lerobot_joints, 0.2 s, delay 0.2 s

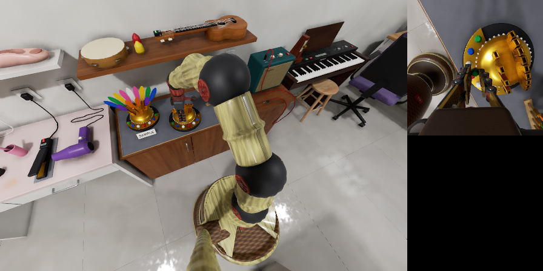R joints -14 15 28 86 1 52 -61, 607 142 113, 0 1 -100, 96 -27 -1, 17. Torso joints 33. Base. Camera 42 173 809, 49 -15 -86, -29 -96 0
{"j1.pos": -13.5, "j2.pos": 14.8, "j3.pos": 27.8, "j4.pos": 85.6, "j5.pos": 0.7, "j6.pos": 51.6, "j7.pos": -61.2, "grip.pos": 13, "t1.pos": 33.0, "forward.pos": 0.0, "left.pos": 0.0, "turn_left.pos": 0.0}

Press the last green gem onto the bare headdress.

{"j1.pos": -4.4, "j2.pos": 18.1, "j3.pos": 27.6, "j4.pos": 82.8, "j5.pos": -0.2, "j6.pos": 51.5, "j7.pos": -72.0, "grip.pos": 0, "t1.pos": 32.9, "forward.pos": 0.1, "left.pos": 0.0, "turn_left.pos": 0.0}
